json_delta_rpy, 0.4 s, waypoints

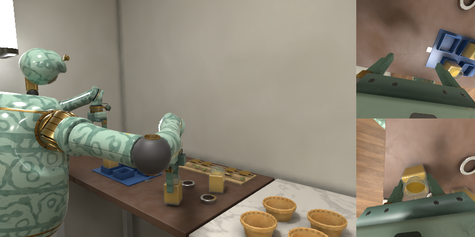R 384 -386 68, 0 0 -100, 89 45 0, 56. L 481 236 154, 0 -1 -100, 0 -100 1, 110. Base. Camera -269 -1011 435, 73 67 -14, 67 -74 -2

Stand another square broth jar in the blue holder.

{"right": {"position": {"x": 18.0, "y": 139.6, "z": 29.4}, "rotation": {"roll": -0.1, "pitch": 0.0, "yaw": -11.3}, "grip": 0.41}, "left": {"position": {"x": 0.0, "y": 0.5, "z": -0.2}}, "base": {"forward": 0.1, "left": -0.1, "turn_left": 0.0}}
